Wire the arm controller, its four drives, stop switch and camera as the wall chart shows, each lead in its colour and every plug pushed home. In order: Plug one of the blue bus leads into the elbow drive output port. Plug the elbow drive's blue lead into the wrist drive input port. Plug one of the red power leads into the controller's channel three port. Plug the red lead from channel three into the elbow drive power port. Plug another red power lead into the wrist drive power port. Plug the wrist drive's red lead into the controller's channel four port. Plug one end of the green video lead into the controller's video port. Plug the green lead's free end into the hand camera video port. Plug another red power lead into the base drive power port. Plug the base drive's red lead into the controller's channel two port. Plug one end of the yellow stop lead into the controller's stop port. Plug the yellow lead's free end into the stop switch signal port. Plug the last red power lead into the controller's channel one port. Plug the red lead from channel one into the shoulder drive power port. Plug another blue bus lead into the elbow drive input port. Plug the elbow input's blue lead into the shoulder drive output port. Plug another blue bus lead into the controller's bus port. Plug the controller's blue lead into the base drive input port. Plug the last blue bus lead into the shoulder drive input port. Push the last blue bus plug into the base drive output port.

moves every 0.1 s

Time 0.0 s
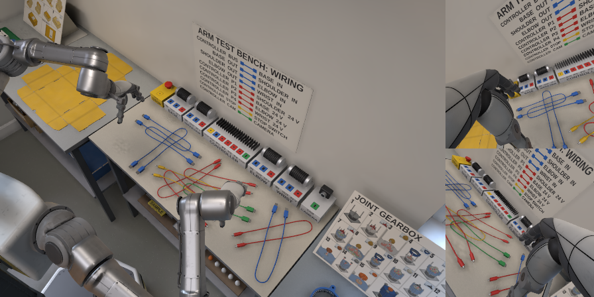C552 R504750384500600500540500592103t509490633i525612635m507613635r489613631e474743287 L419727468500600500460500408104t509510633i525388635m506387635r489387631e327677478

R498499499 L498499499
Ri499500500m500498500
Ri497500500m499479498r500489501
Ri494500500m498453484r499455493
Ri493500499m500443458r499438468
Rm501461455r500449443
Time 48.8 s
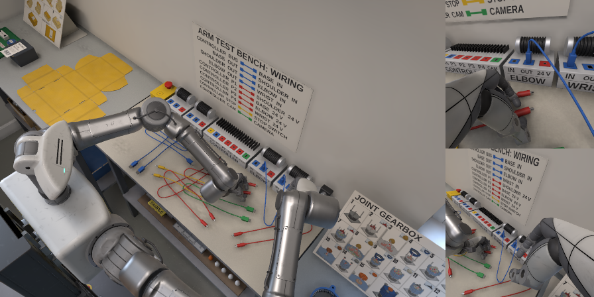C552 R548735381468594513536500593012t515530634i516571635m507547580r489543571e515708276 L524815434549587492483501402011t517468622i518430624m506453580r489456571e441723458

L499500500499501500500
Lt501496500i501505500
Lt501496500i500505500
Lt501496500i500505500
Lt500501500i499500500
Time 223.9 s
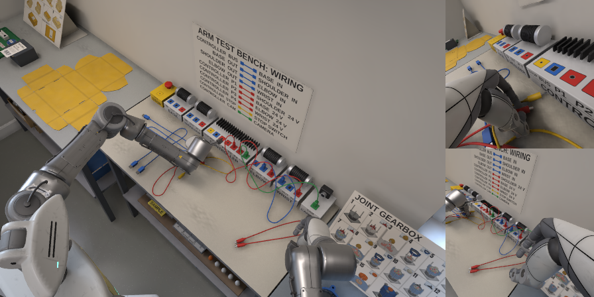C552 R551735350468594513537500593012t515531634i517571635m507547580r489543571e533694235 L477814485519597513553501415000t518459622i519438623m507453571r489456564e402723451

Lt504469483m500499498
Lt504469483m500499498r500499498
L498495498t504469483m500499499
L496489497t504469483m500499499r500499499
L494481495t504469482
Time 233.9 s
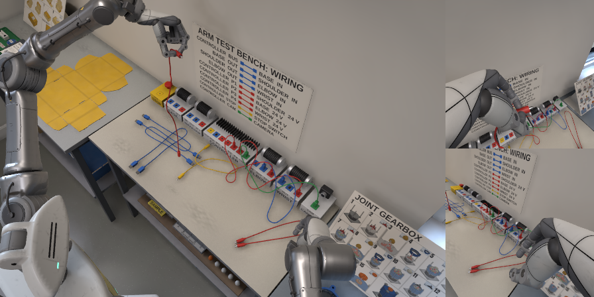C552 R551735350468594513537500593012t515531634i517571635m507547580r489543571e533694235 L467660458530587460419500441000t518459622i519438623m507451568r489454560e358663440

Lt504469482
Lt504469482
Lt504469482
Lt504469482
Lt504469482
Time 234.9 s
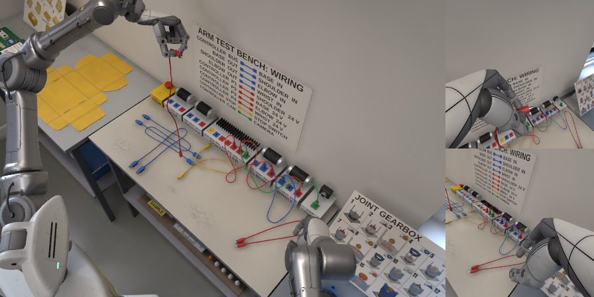C552 R551735350468594513537500593012t515531634i517571635m507547580r489543571e533694235 L467660458530587460419500441000t518459622i519438623m507451568r489454560e358663440

Lt504469482
Lt504469482
Lt504469482
L499499498t504469482
L503499490501501501500t504469482
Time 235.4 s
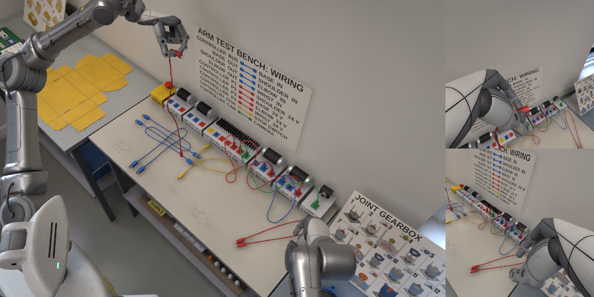C552 R551735350468594513537500593012t515531634i517571635m507547580r489543571e533694235 L467660458530587460419500441000t518459622i519438623m507451568r489454560e358663440

L507499480503502502500t504469482
L511501470504503503500t504469482
L514503464505504503500t504469482e510491495
L516509459507506504500t504469482e511490494
L516517456508507505500t504469482
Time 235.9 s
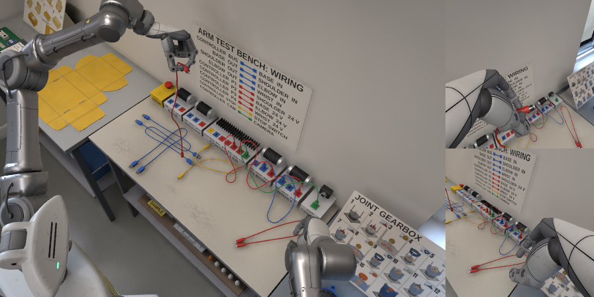C552 R551735350468594513537500593012t515531634i517571635m507547580r489543571e533694235 L474663442522591466415501447000t518459622i519438623m507451568r489454560e362659437

L514530464509507505500t504469482
L510541475510507505500t504469482
L502547493510508506500t504469482
L495548510511509506500t504469482e498513509
L490546523512509505500t504469482e494514509
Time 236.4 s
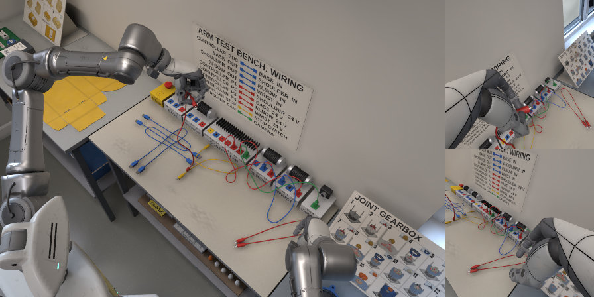C552 R551735350468594513537500593012t515531634i517571635m507547580r489543571e533694235 L478683432509598481409500458000t518459622i519438623m507451568r489454560e365662440

L488542528512509505500t504469482e493517510
L487540531513510504500t504469482e492518511
L486538534514510504500t504469482e491518510
L485538535514510504500t504469482e490518509
L485536536514510503500t504469482e490518508
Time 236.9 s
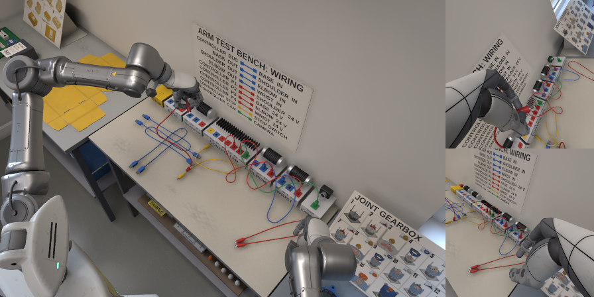C552 R551735350468594513537500593012t515531634i517571635m507547580r489543571e533694235 L471708452498600507402500478000t518459622i519438623m507451568r489454560e359671445

L485535537515510503500t504469482
L484535537516510502500t504469482
L484535537516510501500t504469482
L484534537515510501500t504469482
L483533538515510500500t504469482
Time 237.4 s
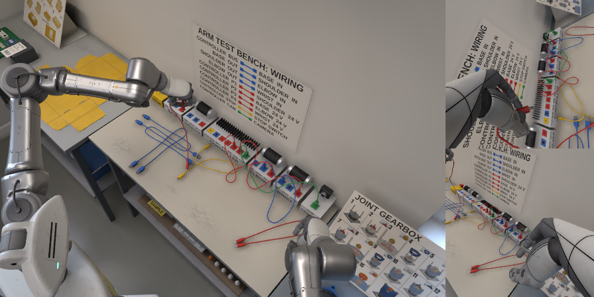C552 R551735350468594513537500593012t515531634i517571635m507547580r489543571e533694235 L464727474499593536400500497000t518459622i519438623m507451568r489454560e351682449

L484533539515510499500t504469482e484519504
L484534539515510499500t504469482e485519503
L484534538515510499500t504469482e486521503
L484535538515509498500t504469482e487523503
L485535539514509497500t504469482
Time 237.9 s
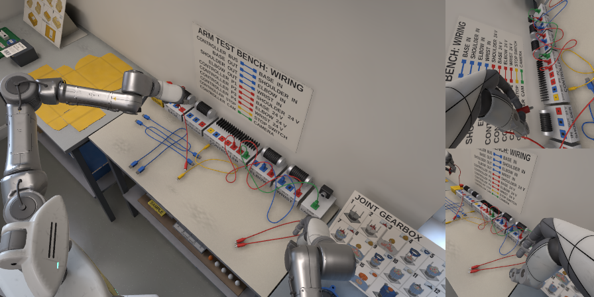C552 R551735350468594513537500593012t515531634i517571635m507547580r489543571e533694235 L456746497509580560401499516000t518459622i519438623m507451568r489454560e342693450

L486536539513509496500t504469482
L487536539513509496500t504469482
L489538539513509496500t504469482
L490539538512508496500t504469482
L492539537511508495500t504469482
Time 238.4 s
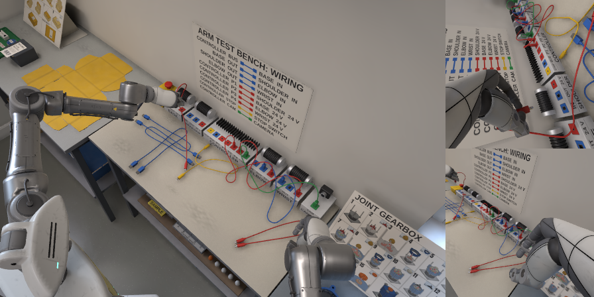C552 R550735350468594513537500593012t515531634i517571635m507547580r489543571e533695235 L451764517524564573405499531000t518459622i519438623m507451568r489454560e339710453

L494540536511507495500t504469482
L496540533509506496500t504469482
L499538529508505496500t504469482
L503531523506503496500t504469482
L504527518504502498500t504469482
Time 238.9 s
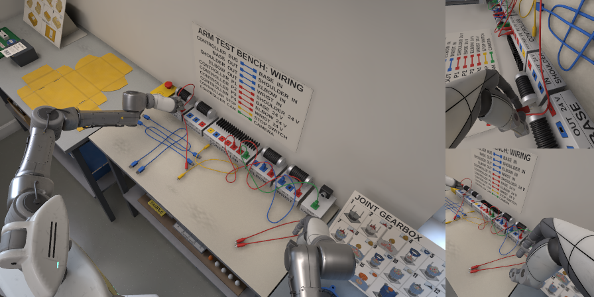C552 R550735351468594513537500593012t515531634i517571635m507547580r489543571e533695235 L450786535537550578410499543000t518459622i519438623m507451568r489454560e346734454

L505519512t504469482
L505512507t504469482
L503506503500499499500t504469482
Lt504469482
Lt504469482
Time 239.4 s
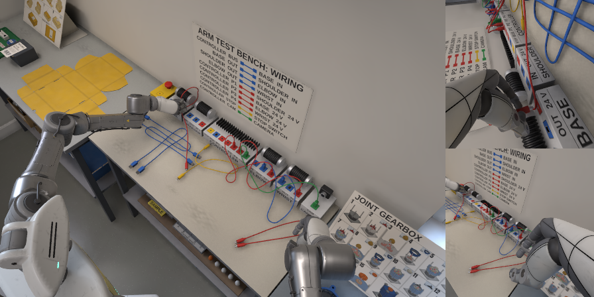C552 R550735351468594513537500593012t515531634i517571635m507547580r489543571e533694235 L452794541539547579410500544000t518459622i519438623m507451568r489454560e352740454

Lt504469482
Lt504469482
Lt504469482
Lt504469482
L500499498t504469482
Lt504469482
Lt504469482
Lt504469482
Lt504469482
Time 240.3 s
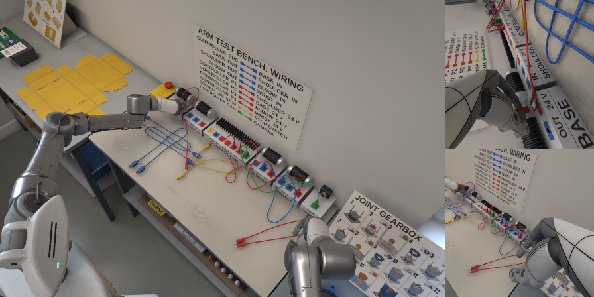C552 R550735351468594513537500593012t515531634i517571635m507547580r489543571e533694235 L452794541539547579410500544000t518459622i519438623m507451568r489454560e352740454

L500500500500500501500t504469482
L500502501499500504500t504469482
L499503502498500505500t504469482
L499502501t504468482
L499502499t504468482
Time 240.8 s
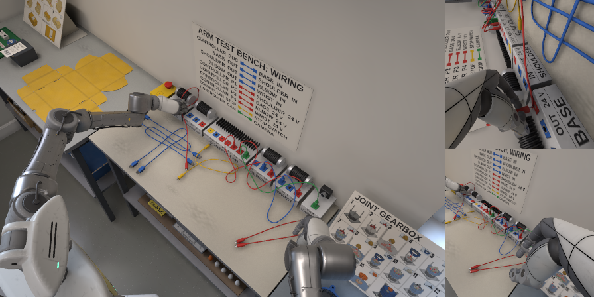C552 R551735351468594513537500593012t515531634i517571635m507547580r489543571e533694235 L452796542536551578410496544000t518459622i519438623m507451568r489454560e355736455

L499503499t504469482
L499503499t504469481
L499504499t504469481
L498504499t504469482
Lt504469482i507530480
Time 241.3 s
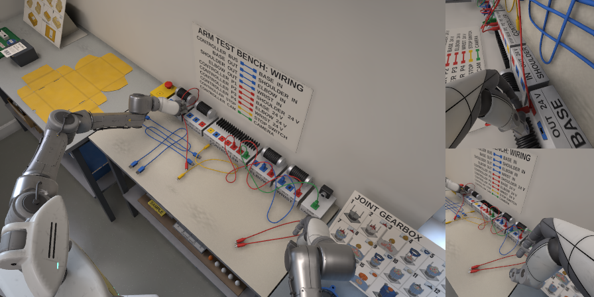C552 R550735350468594513537500593012t515531634i517571635m507547580r489543571e533694235 L452797541536550578410496544000t518459622i519438623m507451568r489454560e356738455

Lt504469482
Lt504469482
Lt504469482
L499504499t504469482
L499506499t504469482
L499508500t504469482
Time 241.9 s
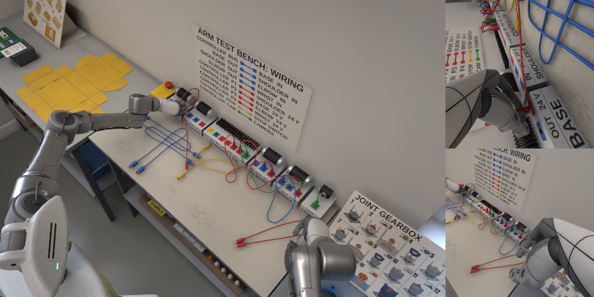C552 R550735350468594513537500593012t515531634i517571635m507547580r489543571e533695235 L452798541536550578410496544000t518459622i519438623m507451568r489454560e356738455

L499510500t504469482
L499511500t504469482
L499512500t504469482
Lt504469483i507530479
Lt504469483
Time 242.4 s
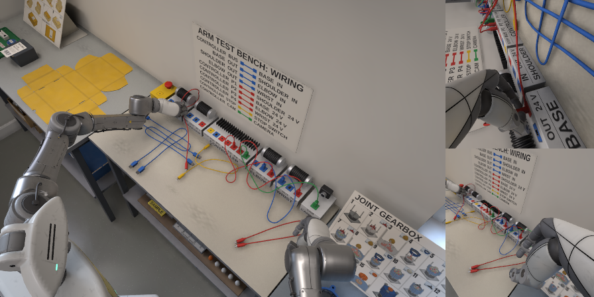C552 R550735350468594513537500593012t515531634i517571635m507547580r489543571e533695235 L452799541536550578410497544000t518459622i519438623m507451568r489454560e357740455

Lt504469483
Lt504469483
Lt504469483
L499505500t502483493i504517491
L499502500t500499500i500501500
L499500500t500501500i500499500
L499499500
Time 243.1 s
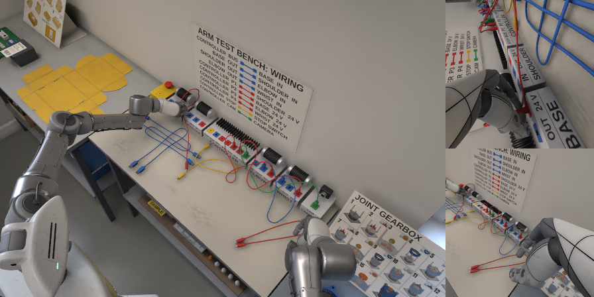C552 R551735351468594513537500593012t515531634i517571635m507547580r489543571e533695235 L452799541536551578410496544001t518461622i519436623m507451568r489454560e356739455

L499498499i500500499
L499496499t500500499i500499500
L498493497t499504500i499496500m500500501r500500501
L496489492t499508500i499494500m500501506r500502505
L493486488m500502508r500503507
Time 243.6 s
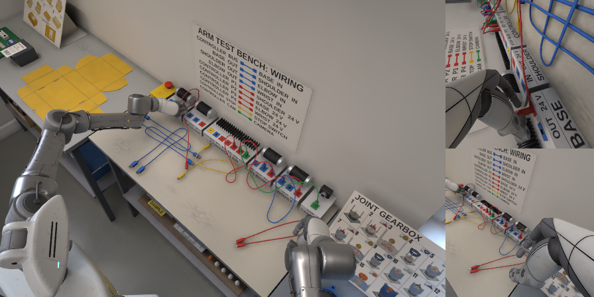C552 R551735351468594513537500593012t515531634i517571635m507547580r489543571e533694235 L452797540536551578410496544007t517465622i518432623m507452570r489454562e353737455

L491481486t500503500i500498500m500501508r500502507
L490476484m500500506r500501506
L488472482r500500504
L487470483
L488471486m500500501
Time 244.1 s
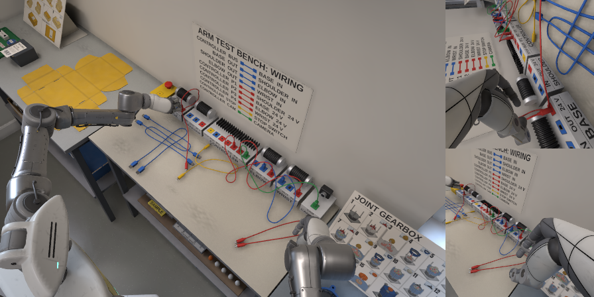C552 R550735351468594513537500593012t515531634i517571635m507547580r489543571e533695235 L446783532536550579410496543011t517468622i518430623m507453579r489457571e340728453

L490475488
L493479490
L495485493
hold
L499498499
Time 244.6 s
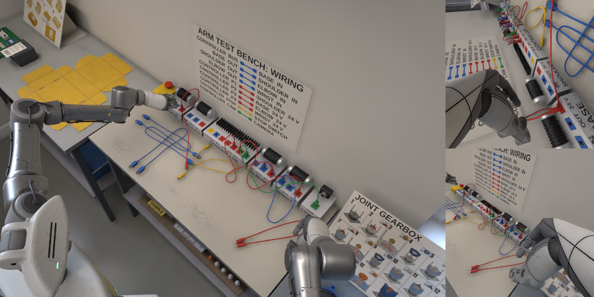C552 R550735350468594513537500593012t515531634i517571635m507547580r489543571e533695235 L442774528536551578410496544011t517468622i518430623m507453580r489457571e334721452

hold
hold
L500499500500499499500
L502497504499497499500
L505494510497492498500
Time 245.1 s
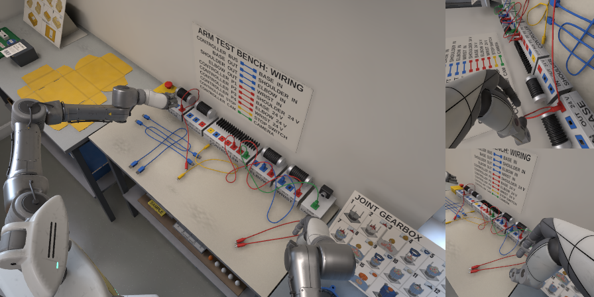C552 R550735351468594513537500593012t515531634i517571635m507547580r489543571e533695235 L443773530534551579409498540011t517468622i518430623m507453580r489457571e335721452

L509491515494486496500
Re502502502 L511492518489482494500e518516505
L511495517484479494500e523521506
L509504510478477495500e525524505
L509512500472477496500e528527504
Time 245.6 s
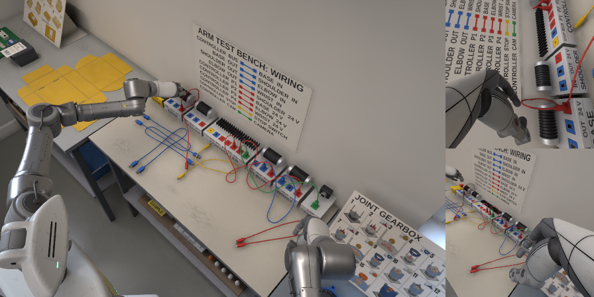C552 R550735351468594513537500593012t515531634i517571635m507547580r489543571e533695235 L448774537512572568401514502011t517468622i518430623m507453580r489457571e344729454

L512520484466480498500e531528503
L514525467460485499500e532529501
L516525451457491500500e531528499
L518520439457497500500e530526498
L517511433458503500500e528524496
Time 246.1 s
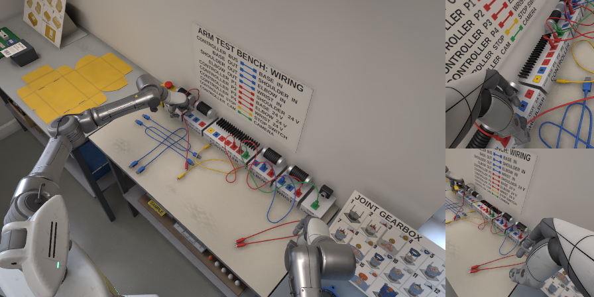C552 R551735351468594513537500593012t515531634i517571635m507547580r489543571e533695235 L456787511504600501403504477011t517468622i518430623m507453580r489457571e358743454

L514502434462508499500e526522495
L509495441467511498500e523519495
L505491452474511497500e520515496
L502490465481509497500e516511497
L500493479488506499500e512505498
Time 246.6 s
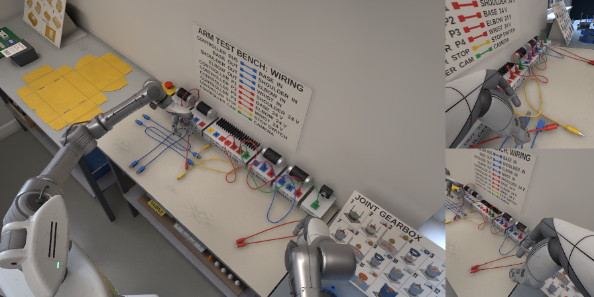C552 R551735350468594513537500593012t515531634i517571635m507547580r489543571e533695235 L460784484503589454400500493011t517468622i518430623m507453580r489457571e367753452

L499497491494503500500e509502499
hold
hold
L499507494
L500515488500501500500
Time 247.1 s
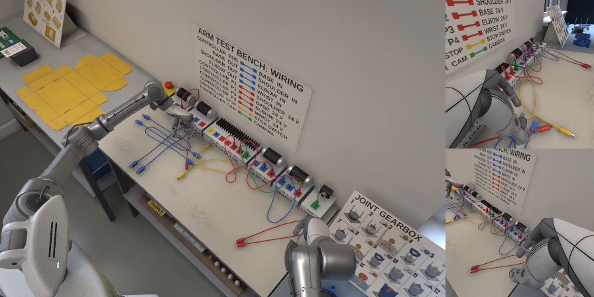C552 R551735350468594513537500593012t515531634i517571635m507547580r489543571e533695235 L460786481502587451400500495011t517468622i518430623m507453580r489457571e368754451

L500521483500502500500
L501525481500502499500
L501531479500502499500
L501534479500502500500
L500532481500502500500
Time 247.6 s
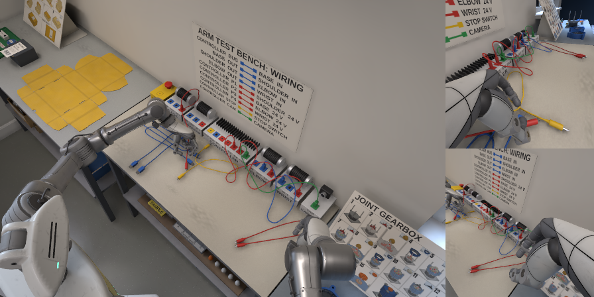C552 R551735350468594513537500593012t515531634i517571635m507547580r489543571e533695235 L461802471500587451400500499011t517468622i518430623m507453580r489457571e364764447

L500530484
L500526488500501500500
L500522492
L500515495
L499510498
